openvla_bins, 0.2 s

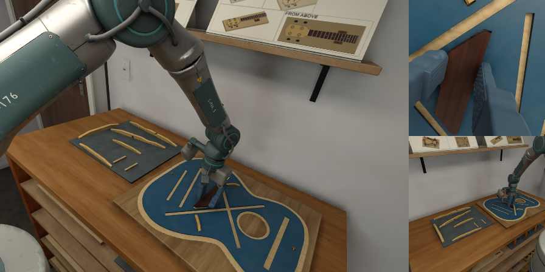R -6 204 701, -23 84 48, -80 -45 40, 34. Base. Camera 548, 14 -87 -47

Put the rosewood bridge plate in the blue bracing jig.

128 128 128 128 128 128 138 128 128 128
